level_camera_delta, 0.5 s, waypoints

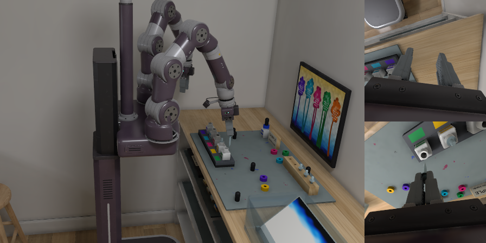R 235 734 1612, 19 98 -2, 12 0 99, 9. L 39 693 2038, 0 100 0, 28 0 96, 46. Base. Camera 898, 2 40 92, 100 -4 0

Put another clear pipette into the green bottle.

R488503503500502502497 L501500500 B500500500
